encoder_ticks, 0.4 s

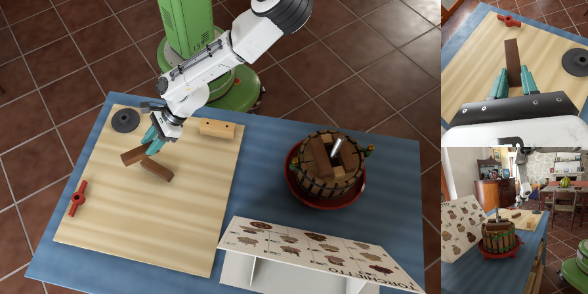R joints 32 97 130 103 -18 -21 91, 464 -540 128, -17 -70 -70, -97 24 -1, 29. Torso joints 485. Base. Camera 999 -658 1014, -39 27 -88, 65 76 -5
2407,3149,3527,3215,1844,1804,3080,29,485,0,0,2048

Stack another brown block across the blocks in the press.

2337,3144,3484,3295,1813,1613,3010,0,485,0,0,2048
